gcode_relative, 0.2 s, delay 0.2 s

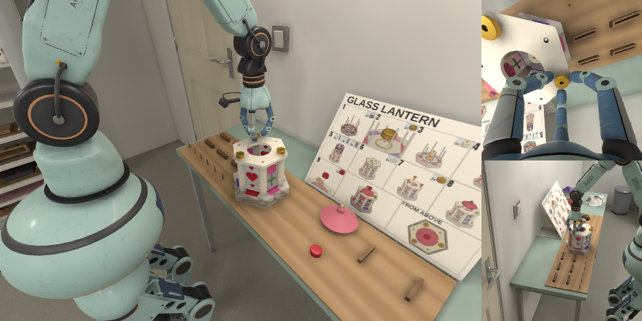R 405 -43 174, 0 0 -100, 76 65 1, 31, tips 0 -23 147, 20 12 146, -20 11 147. Base. Camera 28 -536 513, 44 69 -58, 81 -58 -7

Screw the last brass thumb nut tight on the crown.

G91 G1 X-0.4 Y-0.2 Z0.1 A0.1 B-0.1 C25.9 S30.3
